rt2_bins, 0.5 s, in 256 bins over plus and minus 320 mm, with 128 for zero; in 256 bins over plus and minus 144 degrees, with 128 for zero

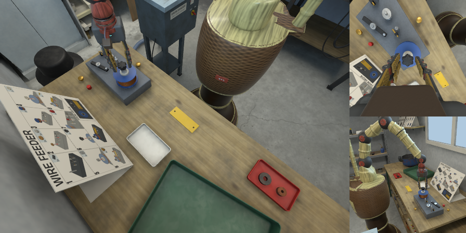R 399 -390 926, 0 -1 -100, -60 80 -1, 47. Camera 748 3 1438, -40 -17 -90, -43 90 2

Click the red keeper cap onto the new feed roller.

0 128 127 139 128 128 128 194
